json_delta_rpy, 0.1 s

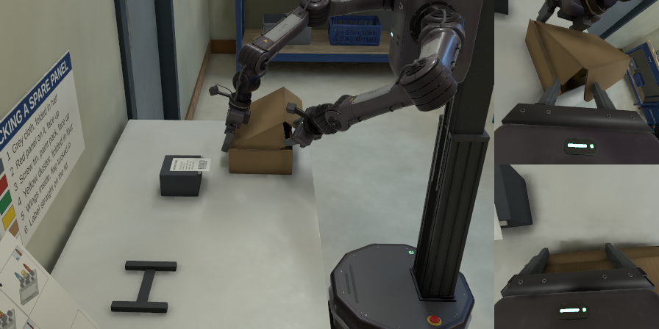R 638 28 873, 31 -1 -95, -2 -100 0, 110. L 434 117 944, 42 -72 -56, -44 -70 57, 63. Base. Camera 514 1660 1714, 3 -87 -50, -100 -3 0

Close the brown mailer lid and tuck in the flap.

{"left": {"position": {"x": 3.4, "y": -0.1, "z": -1.9}, "rotation": {"roll": 0.0, "pitch": -4.7, "yaw": 0.2}, "grip": 0.56}}
